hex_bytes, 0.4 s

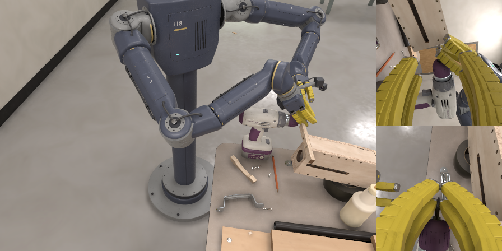R 421 649 679, 65 75 -9, -14 0 -99, 1. L 428 656 759, -15 0 -99, 0 -100 0, 57. Camera 852, -1 70 71, 100 1 0

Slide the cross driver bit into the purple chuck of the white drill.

7D58047D6800800800FFF8008008008008008007CD
